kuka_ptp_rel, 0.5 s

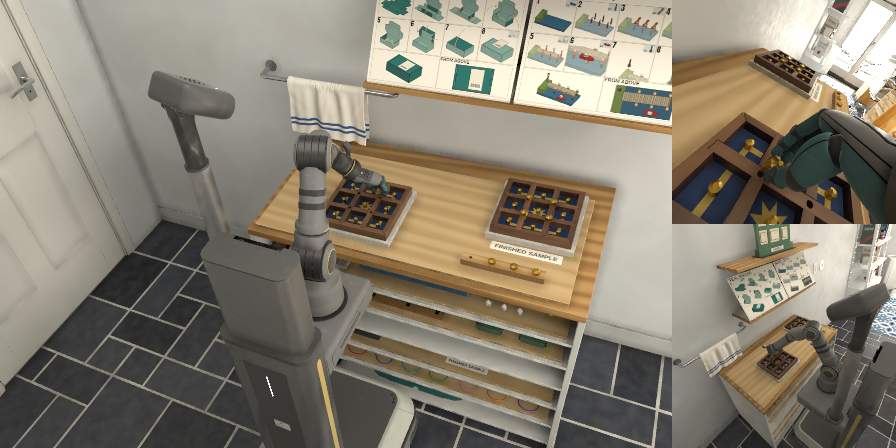R joints -8 21 13 113 -59 60 153, 489 7 91, 34 -5 -94, 0 -100 5, 14, tips 11 23 105, 18 49 106, 3 51 106. Torso joints 446. Base. Camera -837 -626 1341, 63 38 -68, 43 -90 -11

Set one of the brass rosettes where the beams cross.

PTP_REL {A1 -0.02, A2 0.65, A3 -0.08, A4 -0.31, A5 -0.04, A6 0.13, A7 -0.16}
GRIP(0.2)
